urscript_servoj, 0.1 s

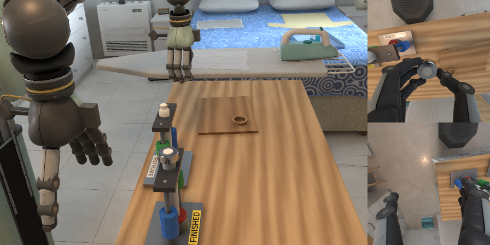R joints -12 128 13 112 -72 33 36, 433 -440 1161, 0 0 -100, 0 100 0, 126, tips 0 -75 145, 23 74 147, 0 74 147, -23 74 147. L joints 127 35 -119 117 -71 22 70, 476 176 1098, 2 1 -100, 14 99 1, 33, tips 0 23 144, 23 -22 146, 0 -28 147, -23 -12 143. Torso joints 792. Base. Camera 699 -846 1494, -20 86 -47, 98 19 -6
servoj([-0.2135, 2.2319, 0.2352, 1.9614, -1.2634, 0.5759, 0.6348]) # right
rq_move(0) # right
set_thumb([0.000, -0.075, 0.145]) # right
set_index([0.023, 0.074, 0.147]) # right
set_middle([0.000, 0.074, 0.147]) # right
set_ring([-0.023, 0.074, 0.147]) # right
servoj([2.2163, 0.6133, -2.0782, 2.0400, -1.2429, 0.3922, 1.2221]) # left
rq_move(188) # left
set_thumb([0.000, 0.023, 0.144]) # left
set_index([0.023, -0.022, 0.146]) # left
set_middle([0.000, -0.028, 0.147]) # left
set_ring([-0.023, -0.012, 0.143]) # left
set_torso([0.792])
set_base([0.000, 0.000, 0.0000])

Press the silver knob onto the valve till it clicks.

servoj([-0.2129, 2.2327, 0.2353, 1.9595, -1.2642, 0.5781, 0.6332]) # right
servoj([2.2298, 0.5065, -2.0110, 2.0210, -1.2413, 0.4516, 1.3595]) # left
rq_move(218) # left
set_thumb([0.000, 0.004, 0.137]) # left
set_index([0.023, -0.009, 0.142]) # left
set_middle([0.000, -0.008, 0.142]) # left
set_ring([-0.023, -0.011, 0.143]) # left
set_torso([0.791])
set_base([0.000, 0.000, -0.0003])
